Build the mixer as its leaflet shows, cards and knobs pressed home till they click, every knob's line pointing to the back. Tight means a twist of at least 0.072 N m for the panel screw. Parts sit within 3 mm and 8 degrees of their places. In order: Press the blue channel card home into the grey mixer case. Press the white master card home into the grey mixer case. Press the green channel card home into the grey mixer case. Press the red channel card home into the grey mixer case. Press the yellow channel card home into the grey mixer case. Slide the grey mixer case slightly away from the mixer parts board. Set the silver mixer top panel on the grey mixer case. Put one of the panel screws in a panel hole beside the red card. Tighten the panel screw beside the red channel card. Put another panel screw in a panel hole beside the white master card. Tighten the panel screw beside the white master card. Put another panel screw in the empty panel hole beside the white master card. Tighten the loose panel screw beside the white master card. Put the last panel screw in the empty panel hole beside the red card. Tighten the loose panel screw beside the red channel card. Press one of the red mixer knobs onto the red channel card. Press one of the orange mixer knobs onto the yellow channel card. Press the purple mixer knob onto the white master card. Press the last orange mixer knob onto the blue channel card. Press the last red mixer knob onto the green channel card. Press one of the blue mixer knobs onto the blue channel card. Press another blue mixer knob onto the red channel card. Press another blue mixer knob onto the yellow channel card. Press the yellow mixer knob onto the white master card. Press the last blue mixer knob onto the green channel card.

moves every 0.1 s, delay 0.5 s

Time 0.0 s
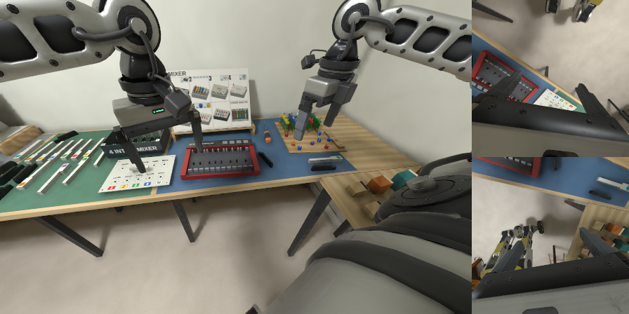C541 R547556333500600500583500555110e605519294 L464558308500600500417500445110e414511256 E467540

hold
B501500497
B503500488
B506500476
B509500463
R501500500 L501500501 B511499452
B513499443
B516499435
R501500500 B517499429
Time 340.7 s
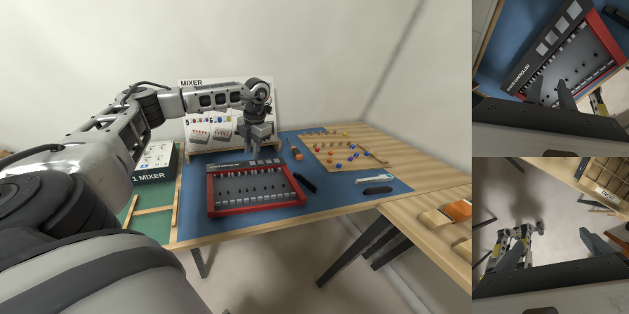C538 R616560207500600500577500436110e595522140 L511587358499600500562500422030e443536334 E540537

hold
B503500498
B511500491
L501501501 B524500481
B538499470
L503501501 B549498461
R501501500 B557497454
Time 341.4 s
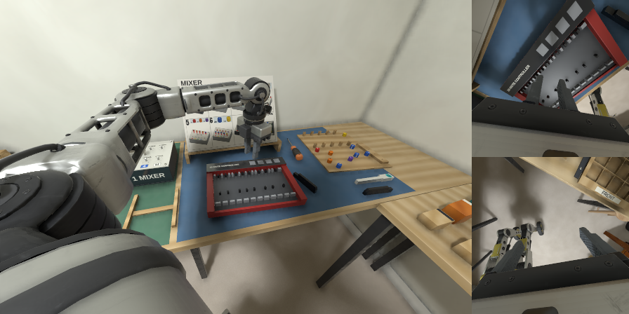C538 R616560207500600500577500436110e595522140 L511587359500600500562500422030e443536334 E540537

B561497451
B562497451
B559498453
R500500499 B552498458
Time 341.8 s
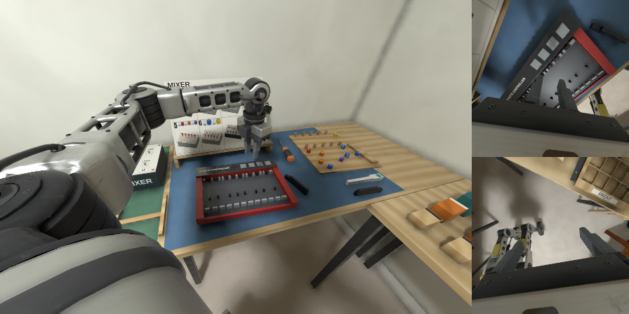C538 R616559207500600500577500436110e596522140 L511587359500600500562500422030e448536337 E540537

B542499465
B530499475
L498499499500500499500 B516500487
R499499500
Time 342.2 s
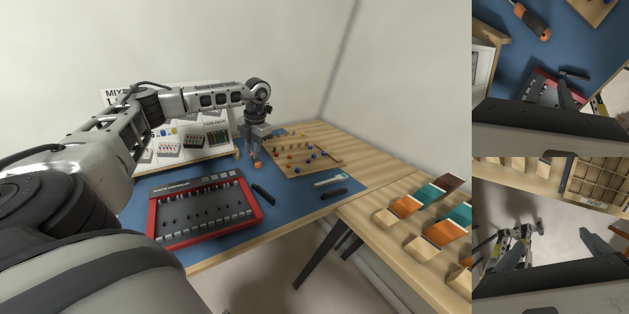C538 R616560206500600500577500436110e595522139 L511587359500600500562500422030e443536334 E540537

hold
L499500500
hold
hold
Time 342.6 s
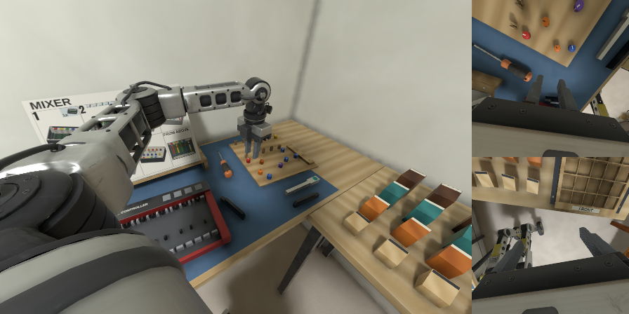C538 R616560206500600500577500436110e595522139 L511587359499600500562500422030e443536334 E540537

hold
L503500506500487500500
L507500512500474500500
L509500517500463500500
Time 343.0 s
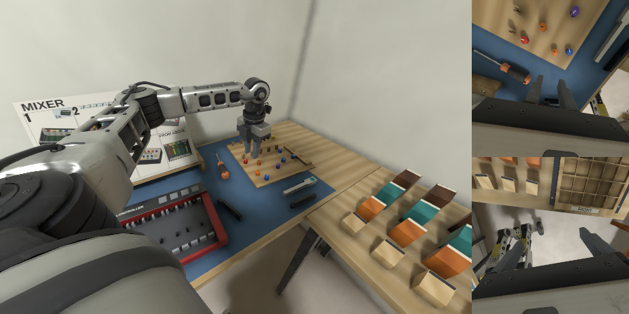C538 R616560207500600500577500436110e595522140 L511587359500600500562500422030e443536334 E540537

L510500520500457500500
L511500521500455500500
L511500521500454500500
L511499521500454500500
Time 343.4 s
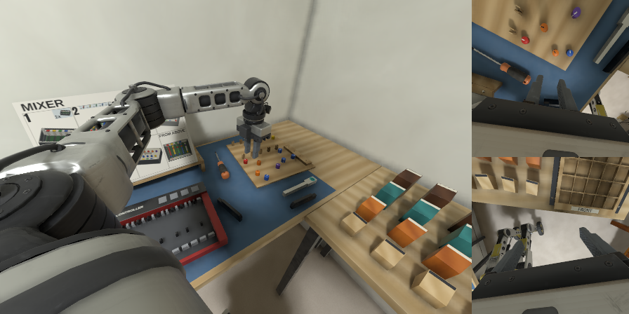C538 R616560207500600500577500436110e595522140 L512587361500600500572500430030e445536335 E540537

L511500521501454500500
L511501520501454500500
L511504519500457500500
L508515515500468500500
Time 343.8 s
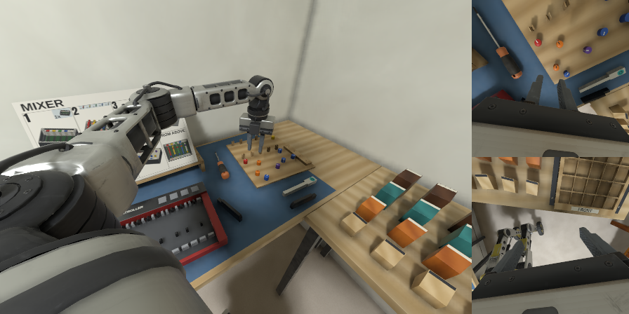C538 R616560207500600500577500436110e595522140 L516587369500600500599500485030e453536335 E540537

L505526509500480500500
L501533504500491500500
L500534502
L500531500501500500500
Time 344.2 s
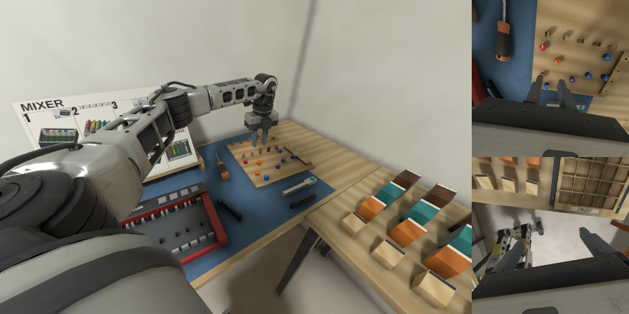C538 R616560207500600500577500436110e595522140 L520587377500600500590500544030e461536335 E540537

L500525500
L500514500
hold
hold
